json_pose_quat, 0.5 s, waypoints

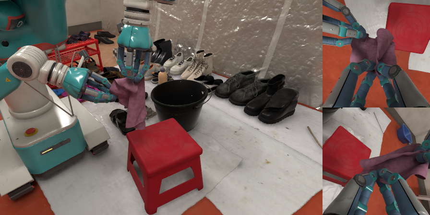R 478 159 450, 48 72 -51, 87 -47 14, 0, tips 0 -4 124, 8 0 125, 0 8 126, -9 0 127. L 533 202 512, 0 -20 -98, -59 79 -16, 0, tips 0 7 125, 10 0 124, 0 -7 122, -9 0 125. Camera 942 -55 740, -63 54 -56, 66 75 -2
{"right": {"position": [0.478, 0.159, 0.450], "rotation": [0.196, -0.728, -0.474, -0.454], "gripper": 0.000, "thumb": [0.000, -0.004, 0.124], "index": [0.008, 0.000, 0.125], "middle": [0.000, 0.008, 0.126], "ring": [-0.009, 0.000, 0.127]}, "left": {"position": [0.533, 0.202, 0.512], "rotation": [0.031, 0.310, -0.946, 0.096], "gripper": 0.000, "thumb": [0.000, 0.007, 0.125], "index": [0.010, 0.000, 0.124], "middle": [0.000, -0.007, 0.122], "ring": [-0.009, 0.000, 0.125]}}

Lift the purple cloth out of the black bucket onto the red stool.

{"right": {"position": [0.481, 0.172, 0.461], "rotation": [0.222, -0.777, -0.433, -0.400], "thumb": [0.000, 0.011, 0.115], "index": [-0.014, 0.000, 0.111], "middle": [0.000, -0.015, 0.110], "ring": [0.016, 0.000, 0.111]}, "left": {"position": [0.554, 0.219, 0.516], "rotation": [0.037, 0.309, -0.943, 0.116], "thumb": [0.000, -0.010, 0.115], "index": [-0.008, 0.000, 0.113], "middle": [0.000, 0.008, 0.112], "ring": [0.012, 0.000, 0.112]}}
